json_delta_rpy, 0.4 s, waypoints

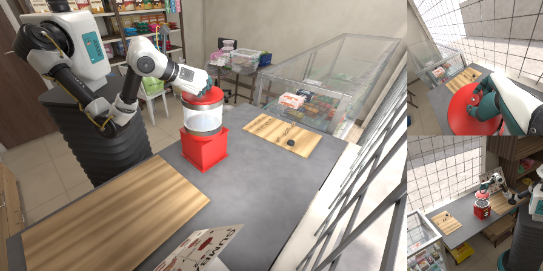R 550 -141 328, 10 70 -70, 99 -14 -1, 17, tips 16 25 124, 15 67 126, 6 45 63, -10 43 56, -22 41 51. Base. Camera 664 -738 584, -15 78 -61, 99 17 -3

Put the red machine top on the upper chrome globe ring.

{"arm": {"position": {"x": -2.5, "y": 0.1, "z": -1.2}, "grip": 0.02, "thumb": {"thumb_x": 1.2, "thumb_y": 18.3, "thumb_z": -4.9}, "index": {"index_x": 2.6, "index_y": -17.9, "index_z": -5.2}, "middle": {"middle_x": 0.0, "middle_y": -0.3, "middle_z": 0.2}, "ring": {"ring_x": -0.4, "ring_y": -0.4, "ring_z": 0.0}, "little": {"little_x": 0.4, "little_y": 0.0, "little_z": 0.1}}, "base": {"forward": 0.1, "left": 0.0, "turn_left": 0.0}}
